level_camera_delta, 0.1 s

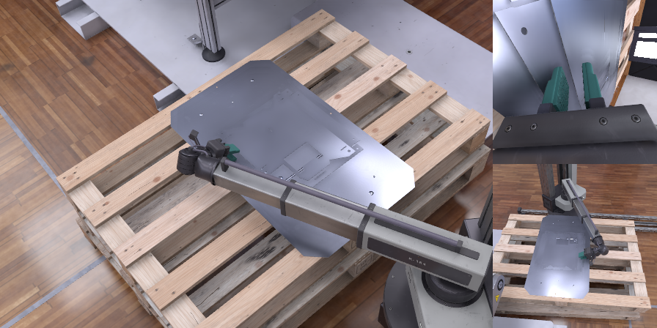R -195 1568 1244, 64 53 55, 41 -85 34, 22. Base. Camera 1978, -8 79 60, 100 9 0

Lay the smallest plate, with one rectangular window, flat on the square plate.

R491483495511490494540 B500500500
